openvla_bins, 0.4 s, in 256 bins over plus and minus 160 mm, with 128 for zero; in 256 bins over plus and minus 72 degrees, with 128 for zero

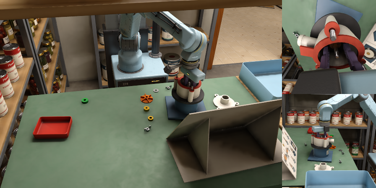R 189 -42 1044, -1 80 61, 50 53 -69, 35. Base. Camera 721, 1 -79 -61

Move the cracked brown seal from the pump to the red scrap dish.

130 139 133 128 128 128 3 128 128 128
